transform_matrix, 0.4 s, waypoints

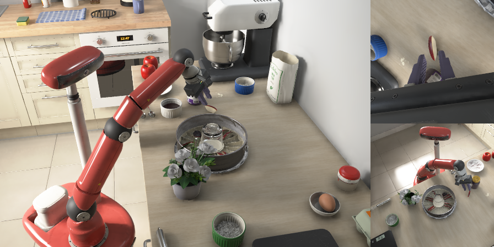R 320 508 970, 21 40 -89, 1 -91 -41, 25. Camera 952 -533 1706, -47 67 -58, 82 57 -1
matrix: 0.978 0.010 0.208 0.320 -0.076 -0.912 0.404 0.508 0.193 -0.411 -0.891 0.970; gripper: 0.025

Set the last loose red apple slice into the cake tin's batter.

matrix: 0.979 -0.021 0.205 0.321 -0.106 -0.904 0.414 0.515 0.176 -0.426 -0.887 0.966
